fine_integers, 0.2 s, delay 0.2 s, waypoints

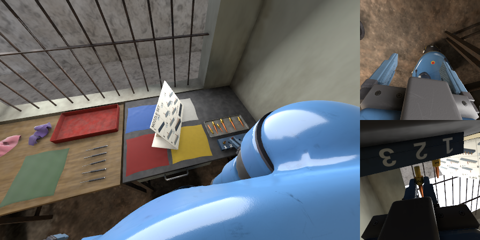R 283 -506 920, 98 13 -17, -13 99 0, 17. L 179 550 883, 0 0 -100, 71 -71 0, 94. Base. Head -25 54. Camera 96 -30 1661, 53 -24 -81, -41 -91 0
28303,-50638,91971,-1147,17393,965,1714,17948,54984,88283,29026,12012,-56,9400,0,0,0,-4276,9469

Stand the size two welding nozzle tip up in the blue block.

28355,-50596,91638,-1160,17425,973,0,17930,54959,88300,29025,12012,-58,9400,-5,53,2,-4276,9469
